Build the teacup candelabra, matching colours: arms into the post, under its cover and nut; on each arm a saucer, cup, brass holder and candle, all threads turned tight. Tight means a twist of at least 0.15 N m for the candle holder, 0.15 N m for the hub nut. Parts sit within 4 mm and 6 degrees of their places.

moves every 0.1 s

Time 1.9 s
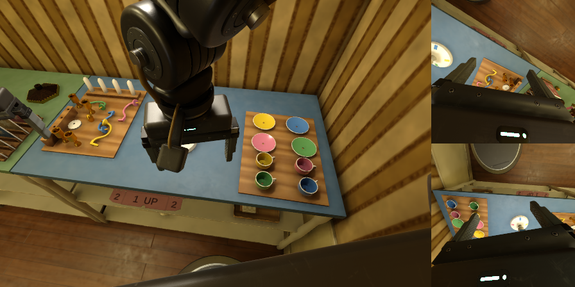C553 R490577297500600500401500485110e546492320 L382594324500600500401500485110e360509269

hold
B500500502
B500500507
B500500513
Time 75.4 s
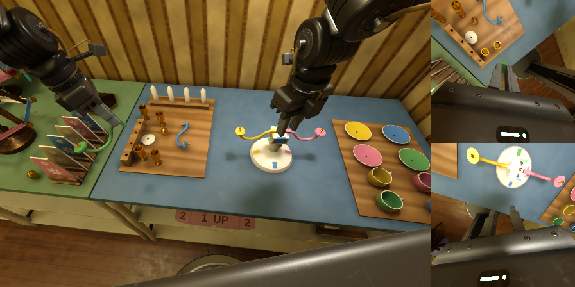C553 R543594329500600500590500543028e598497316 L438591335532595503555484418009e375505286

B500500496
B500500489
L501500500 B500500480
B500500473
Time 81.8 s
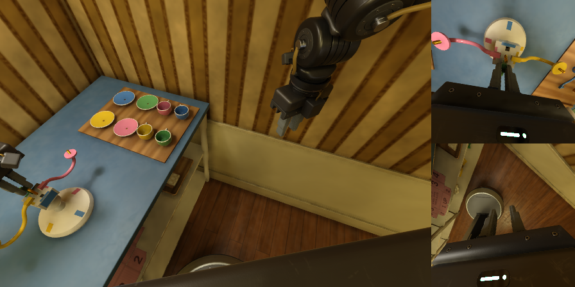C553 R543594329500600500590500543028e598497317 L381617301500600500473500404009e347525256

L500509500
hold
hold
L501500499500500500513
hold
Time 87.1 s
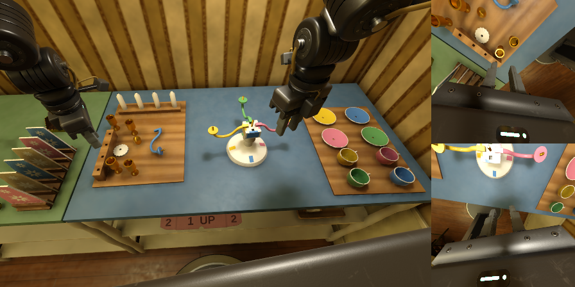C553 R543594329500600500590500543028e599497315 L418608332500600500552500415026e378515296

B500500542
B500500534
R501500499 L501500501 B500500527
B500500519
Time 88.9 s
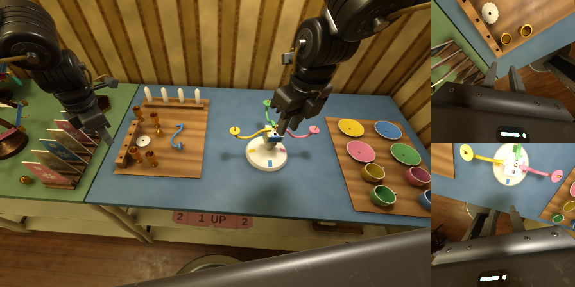C553 R543594329500600500590500543028e598497317 L424613338500600500569500428026e381518299

L534523532500466500500
L536526533500463500500
L536525532500463500500
L535525532500463500500
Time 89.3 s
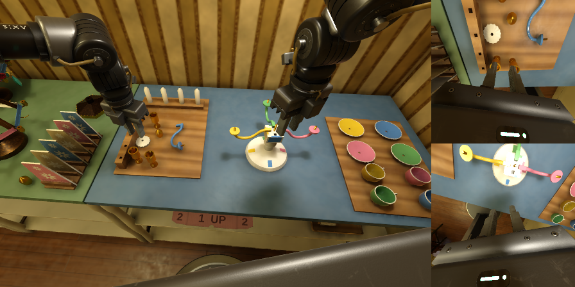C553 R543594329500600500590500543028e598497317 L439623352500600499596500474026e397529311

L534524531501465500500
L529521526501470500500
L523516521501477500500
L512508512501487499500
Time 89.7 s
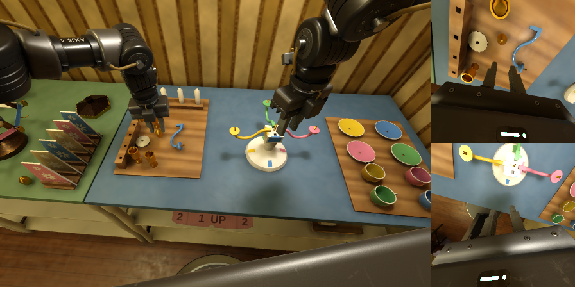C553 R543594329500600500590500543028e597497316 L451631362500600499599500513026e413539318

hold
L500500500
hold
L502500501
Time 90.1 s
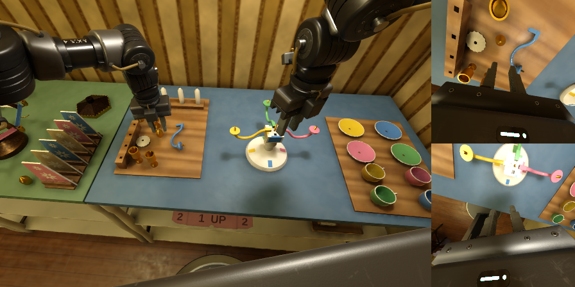C553 R543594329500600500590500543028e598497317 L451632362501600500599499515026e414540319

L512500504500502501500
L522500507500504501500
L518500506
hold
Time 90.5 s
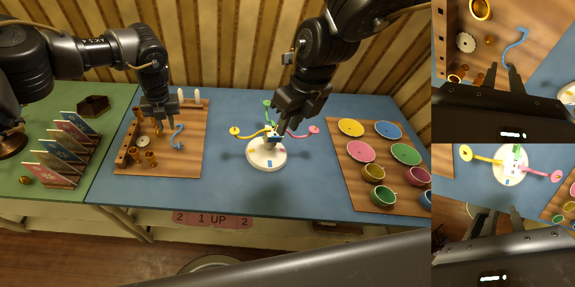C553 R543594329500600500590500543028e597497316 L457632364500600500599500511026e421541320

L500500500500501500500
hold
hold
L500511500
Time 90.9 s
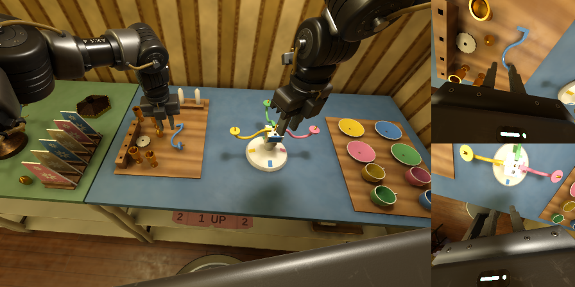C553 R543594329500600500590500543028e598497317 L458632365500600500599500510026e421541320

L500522501
L500528500
L499527500
L500527500
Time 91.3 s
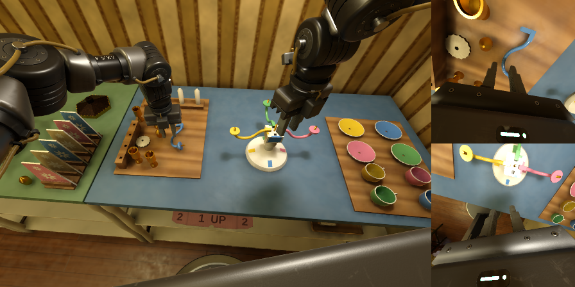C553 R543594329500600500590500543028e598497316 L457644364500600500599500510026e423548320

L501525500
L501520500
L499512500
hold
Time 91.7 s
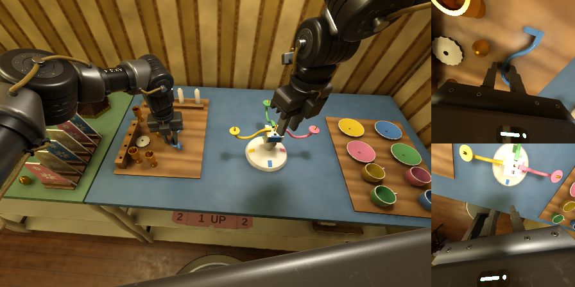C553 R543594329500600500590500543028e597497316 L457651364500600500599500510026e424554320

L500501500
hold
L500500500500500500474
hold
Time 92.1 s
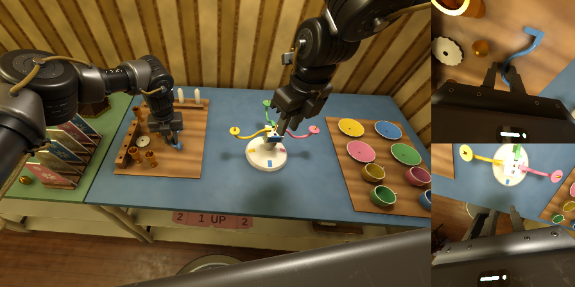C553 R543594329500600500590500543028e597497317 L457651365500600500599500510022e424554320

hold
hold
hold
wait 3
R484498509499503505500 L501485499500500499500e496486501
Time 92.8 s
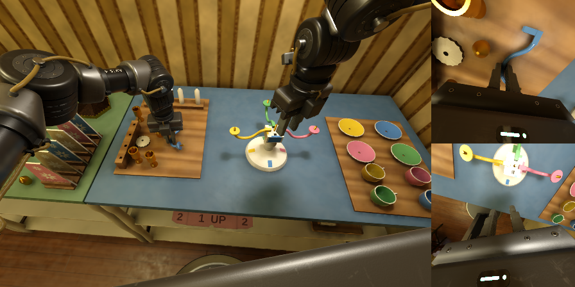C553 R543594329500600500590500543028e597497317 L457651365500600500599500510011e424554320

R467496519498505510503 L501470497501500497500
R456494525497507513500 L501462490502498490500
R451493527497507514500 L502463481502497482500
R447493529497508514500 L503461477502496477500
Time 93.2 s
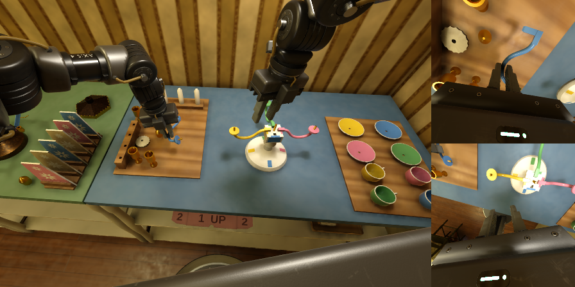C553 R526592339483598497592517535031e593502321 L458637360513599503598487512011e408545318

R448492528496508514500e484513514 L503461475502496475500
R450492528496507515500e484514514 L504461475502496475500
R450493529496507515500e483518515 L505461475502497475500
R450493529495508515500e482521515 L504465478501497478500
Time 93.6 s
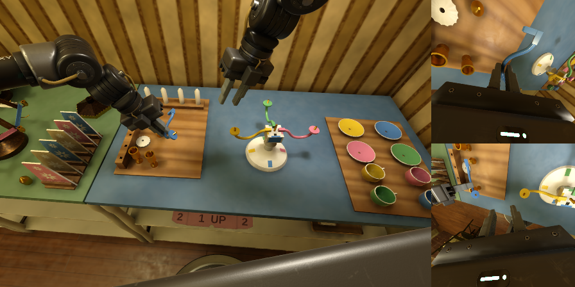C553 R505589351463593494590538523031e586508328 L460621350546588508587453517011e381546306

R450493528494507515500e480522515 L502472482501498482500
R451494528495507514500 L501483490500499489500
R453499524495506513500
R459509516496504510500
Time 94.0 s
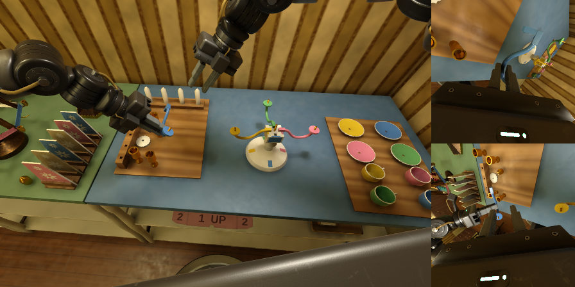C553 R484587363445583491582556511031e577518334 L460613346560579509577439518011e372548299

R466518509498503506500
R473523502
R479523498
R488514497500500501500
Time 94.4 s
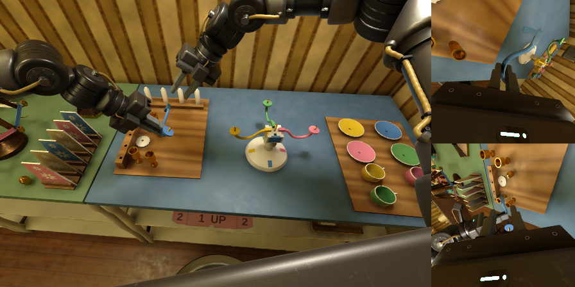C553 R472595365440580491579560507031e568526338 L460613346560579509577439518011e372548298

hold
R501500500
hold
hold
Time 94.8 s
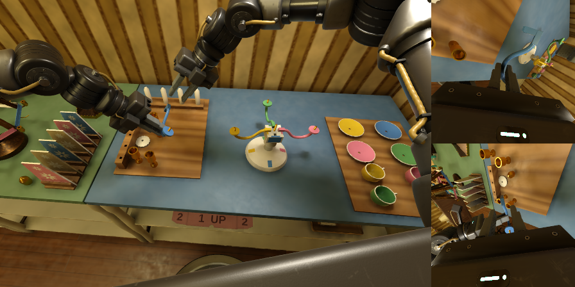C553 R471597365440579491579561507031e567528338 L460613346560579509577439518011e372548298

hold
hold
L500500499
hold
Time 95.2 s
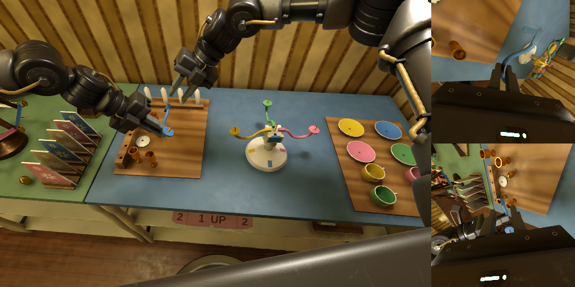C553 R471597365440579491579561507031e567528338 L460613345560579509577439518011e372548298

hold
L500500500
hold
R496504500
R490512499499500500500
R485519498
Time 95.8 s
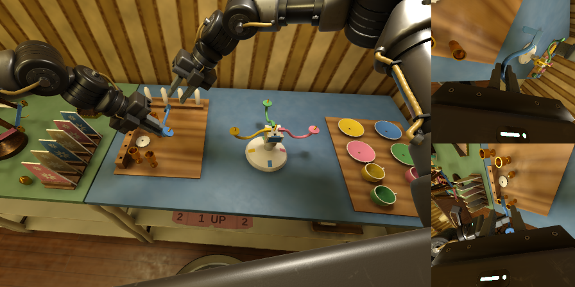C553 R469599365440579490579561507031e565529339 L460613345560579509577439518011e372548298

R484521497499500499500
R486517498
R490513498
R495507499
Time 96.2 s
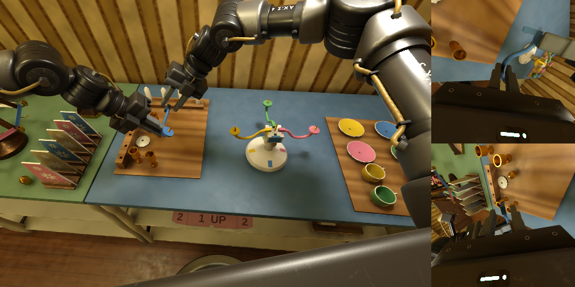C553 R463606364440580489579560506031e559534339 L460613345560579509577439518011e372548298

hold
hold
R500499499500500500469
hold
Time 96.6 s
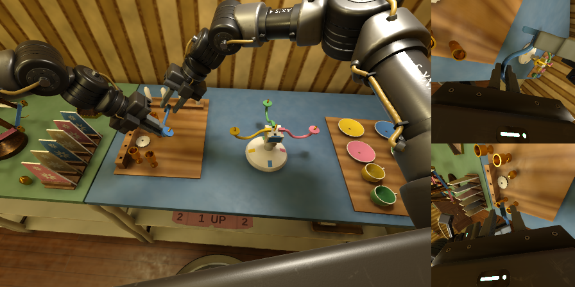C553 R463607363440580489579560506027e558535339 L460613345560579509577439518011e372548298

R500500500
hold
hold
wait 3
L500499500501500500517
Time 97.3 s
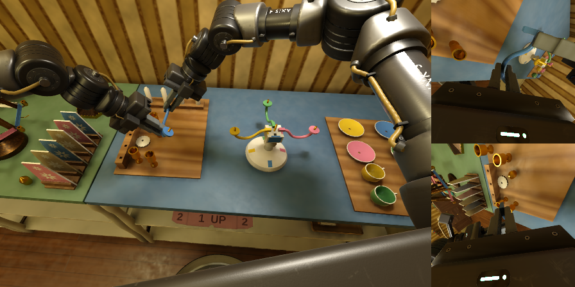C553 R463607363440580489579560507009e558535339 L460613345560579509577439518011e372548298

hold
hold
hold
L495494499
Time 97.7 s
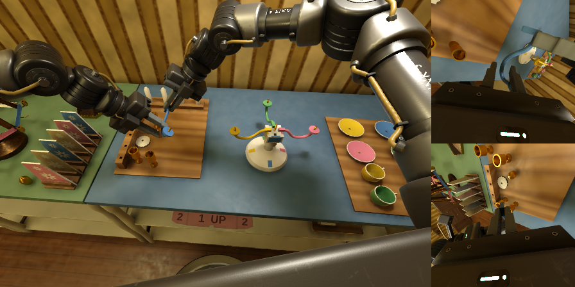C553 R463607364440580490579560506009e558535339 L460613346560579509577439518028e372548298

L486482497
L478473494500500501500
L474470489499500503500
R507493498500500498500 L472475481498500509500
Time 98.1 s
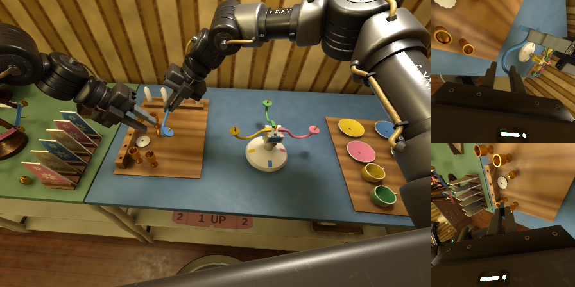C553 R463607364440580490579560507009e558535339 L452604343559580509578441518028e367542293

R520483496501501493500 L472483470497500516500e494466488
R535480493501501490500e515466493 L472489462496499521500
R548484489501501488500 L471491458496499523500
R555492487501501488500 L471492458496500524500e509461496
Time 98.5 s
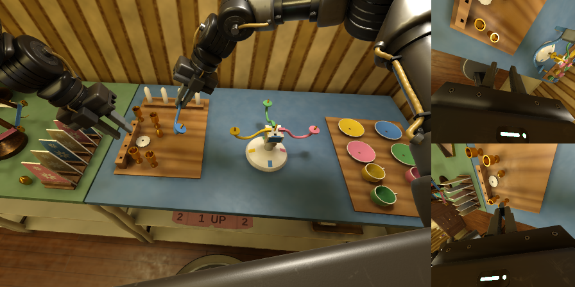C553 R476601361451587492586550506009e565523337 L440598329536593506591464521028e365528289

R557497488501502488500 L471493459495500524500e516451495
R557500489501501488500 L474493463495500522500e519449494
R558501488501501488500 L478493468496499518500e520456494
R558501487501501488500 L484495478497499513500e515470497
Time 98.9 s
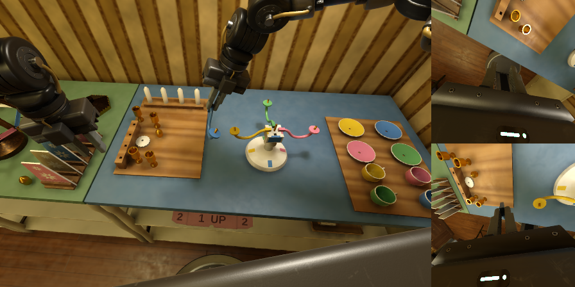C553 R499600355466594494594535505009e577515333 L429595314506600501597494523028e371509286

R557501487501502488500 L492498489
R557501488501502488500
R557502489501502488500
R558502489501501488500e524488486
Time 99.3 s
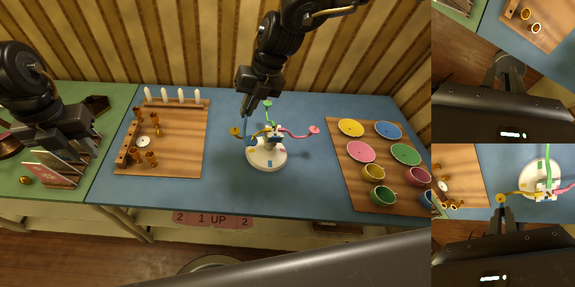C553 R523601350481598497598519503009e590510327 L427594311501600500597499524028e374506285

R558503488502501488500e523489485
R550507489502502489500e517494490
R536513492501502490500e509503498
R521513496501501493500e503508503
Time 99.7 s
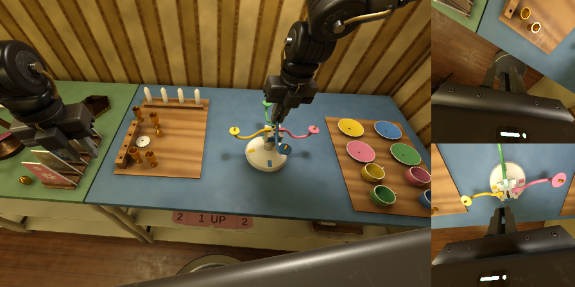C553 R544604346497600500600503501009e597508324 L427594311500600500597500524028e373506286

R508508499500500496500
hold
hold
hold
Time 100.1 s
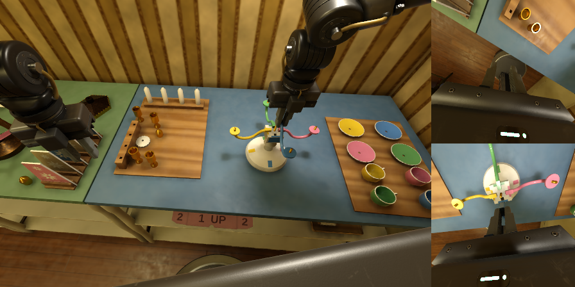C553 R546606345500600500600500501009e597509324 L427594311501600500597500523028e374506285

hold
R500510500
R500519500
R500518500499500501500
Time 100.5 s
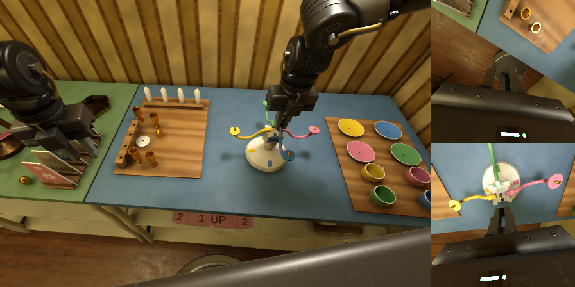C553 R546610345500600500600500501009e597512326 L427594311501600500597500523028e374506286

R500512500
R501508500500500500500
R501506499
R500507499
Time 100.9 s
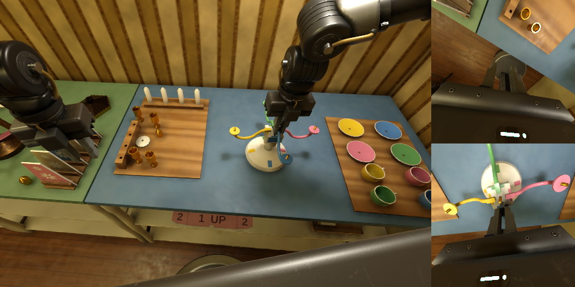C553 R546614345500600500600500501009e597515327 L427594311501600500597500523028e373506286

R500510499
R500513500
R500513500
R500508500
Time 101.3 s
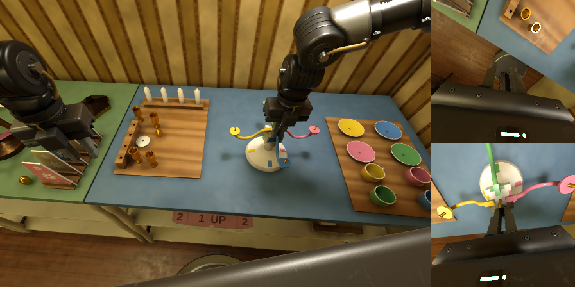C553 R546619345500600499600500501009e596518329 L427594311501600500597500523028e373506285

hold
hold
R500500500500500500513
hold
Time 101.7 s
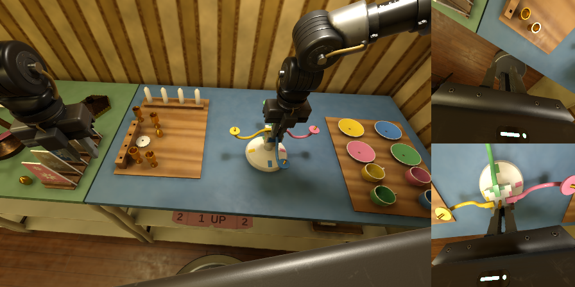C553 R546620345500600500600500501013e596519329 L427594311501600500597500523028e374506286

hold
hold
R500497499 L500501502500499500500
R500485499 L501510515500490500500
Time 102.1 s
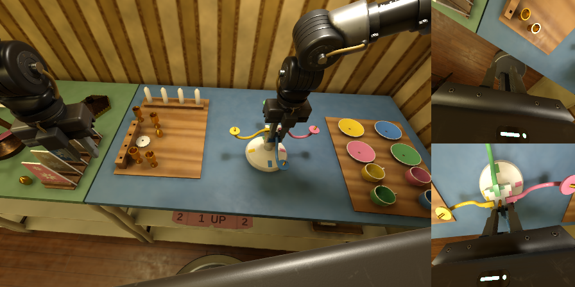C553 R546619345500600499600500501022e596519329 L427595312501600500597499526028e374506286

R500472498 L502521529500480500540
R498466491 L503528540500474500540
R497465482 L503531545500470500540
R495466473 L503533547501468500540e520524527
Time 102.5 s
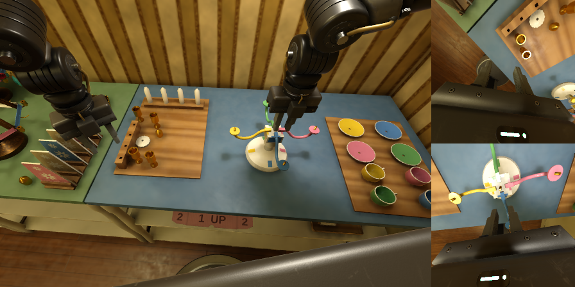C553 R545604340500600500600500501022e599510324 L428607329501600499579500561054e379515296

R494469469 L503533546501468501500
R495474471 L503533548501467501500
R497480478 L503532548501467500500
R498489488 L503534549501467500500
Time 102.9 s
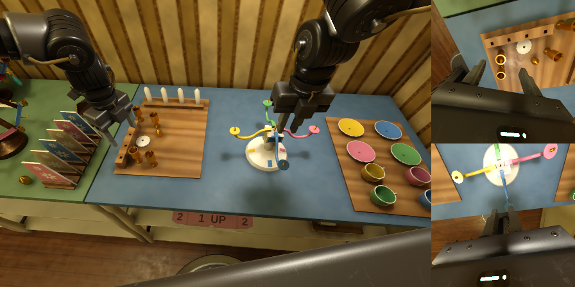C553 R543594329500600500600500501022e600502319 L429621349500600499543501590072e389526307

L503533547501468500500
R500500500500500500500 L503528540501473500500
R500500500 L502521531501479500500
L501511517501488500500
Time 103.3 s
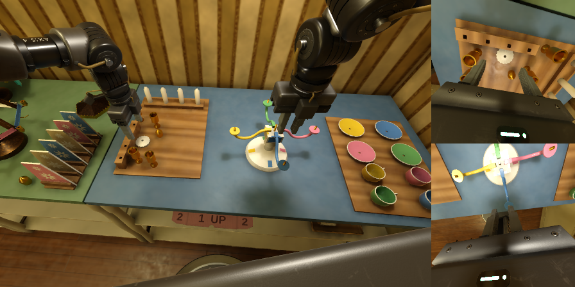C553 R543594329500600500600500501022e600501318 L431632364500600499508501600072e401538314

hold
L500499501
hold
L500502501
